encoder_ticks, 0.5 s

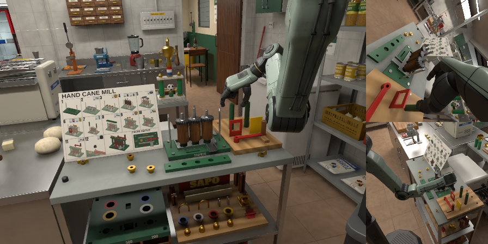R joints 53 19 97 46 -101 -96, 516 -331 161, 35 -19 -92, 62 78 7, 45, tips 20 12 149, 20 100 150, 8 53 90, -13 48 80. Torso joints 834. Camera -122 492 515, 71 -59 -39, -66 -75 -5
2655,2266,3154,2576,901,954,45,20,12,149,20,100,150,8,53,90,-13,48,80,834

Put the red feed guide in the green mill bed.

2669,2275,3066,2560,906,773,45,20,12,149,20,100,150,8,52,90,-13,49,80,834
